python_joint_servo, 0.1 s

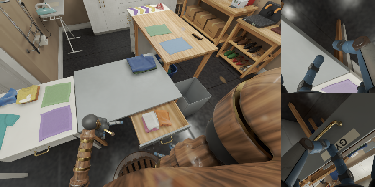R joints 83 -42 17 102 63 -82 -119, 175 -310 746, 78 0 -63, 63 0 78, 0, tips 0 -8 178, 138 0 164, 0 9 179, -138 0 165. L joints -44 -17 22 126 2 -102 24, 440 150 900, 17 0 -99, -99 0 -17, 36, tips 0 28 179, 146 0 158, 0 -28 179, -143 0 160. Torso joints 534. Base. Head -20 56. Camera 98 -23 1766, 53 -19 -83, -34 -94 0
right.servo_j([1.456, -0.728, 0.298, 1.780, 1.099, -1.429, -2.081])
right.gripper.move(0.000)
right.move_thumb(0.000, -0.008, 0.178)
right.move_index(0.138, 0.000, 0.164)
right.move_middle(0.000, 0.009, 0.179)
right.move_ring(-0.138, 0.000, 0.165)
left.servo_j([-0.775, -0.291, 0.389, 2.203, 0.040, -1.774, 0.419])
left.gripper.move(0.036)
left.move_thumb(0.000, 0.028, 0.179)
left.move_index(0.146, 0.000, 0.158)
left.move_middle(0.000, -0.028, 0.179)
left.move_ring(-0.143, 0.000, 0.160)
torso.move(0.534)
base.move(0.000, 0.000, 0.000)
head.move(-0.348, 0.977)

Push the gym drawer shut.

right.servo_j([1.467, -0.682, 0.317, 1.680, 1.139, -1.463, -2.149])
right.move_thumb(0.000, -0.006, 0.177)
right.move_index(0.139, 0.000, 0.164)
right.move_middle(0.000, 0.004, 0.177)
right.move_ring(-0.139, 0.000, 0.164)
left.servo_j([-0.775, -0.290, 0.390, 2.206, 0.039, -1.778, 0.418])
left.move_thumb(0.000, 0.027, 0.179)
left.move_ring(-0.146, 0.000, 0.157)
torso.move(0.532)
head.move(-0.346, 0.977)
